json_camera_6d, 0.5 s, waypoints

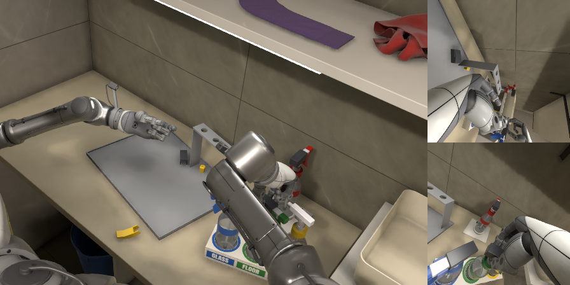R 126 136 1038, -10 77 63, 78 -34 53, 21, tips 15 31 135, 26 68 136, 7 68 136, -11 44 71. L -130 -47 1230, 70 12 -71, -65 -30 -70, 14, tips 15 -29 134, 16 -72 136, 7 -47 80, -11 -43 71. Base. Camera 976, 10 -77 -63
{"right": {"position": [0.126, 0.136, 1.038], "rotation": [-0.624, -0.544, 0.561, 0.775, -0.341, 0.532], "gripper": 0.021, "thumb": [0.015, 0.031, 0.135], "index": [0.026, 0.068, 0.136], "middle": [0.007, 0.068, 0.136], "ring": [-0.011, 0.044, 0.071]}, "left": {"position": [-0.130, -0.047, 1.230], "rotation": [0.296, -0.947, 0.128, -0.654, -0.298, -0.695], "gripper": 0.014, "thumb": [0.015, -0.029, 0.134], "index": [0.016, -0.072, 0.136], "middle": [0.007, -0.047, 0.080], "ring": [-0.011, -0.043, 0.071]}, "base": [0.000, 0.000, 0.000]}

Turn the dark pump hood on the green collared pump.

{"right": {"position": [0.126, 0.136, 1.038], "rotation": [-0.627, -0.540, 0.562, 0.773, -0.342, 0.534], "gripper": 0.003, "thumb": [0.017, 0.053, 0.127], "index": [0.024, 0.058, 0.132], "middle": [0.006, 0.059, 0.131], "ring": [-0.011, 0.044, 0.066]}, "left": {"position": [-0.130, -0.047, 1.230], "rotation": [0.295, -0.947, 0.128, -0.654, -0.298, -0.695], "gripper": 0.014, "thumb": [0.015, -0.030, 0.134], "index": [0.016, -0.072, 0.136], "middle": [0.007, -0.047, 0.080], "ring": [-0.011, -0.043, 0.071]}, "base": [0.000, 0.000, 0.000]}
